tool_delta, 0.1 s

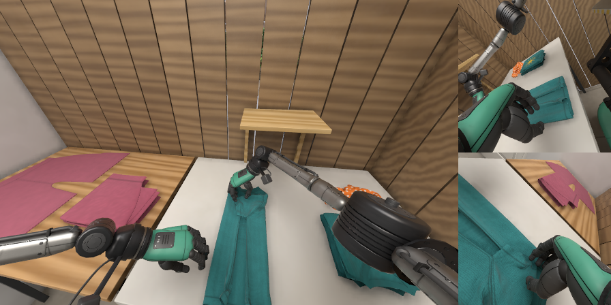R 42 503 438, 9 100 -1, -100 9 1, 28, tips 13 25 123, 23 70 128, 3 67 126, -13 67 122, -27 69 110. L -97 441 168, 25 97 4, -95 25 -18, 23, tips 15 -28 124, 21 -66 125, 4 -66 125, -12 -66 122, -28 -68 109. Base. Camera 1341, -1 54 84, 100 2 0

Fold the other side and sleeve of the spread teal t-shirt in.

R500499508496500501498t501501500i499497498m501500500r500500500l499500500 L500500500500500500499t500500500i500500500m500500500r500500500l500500500 B500500500
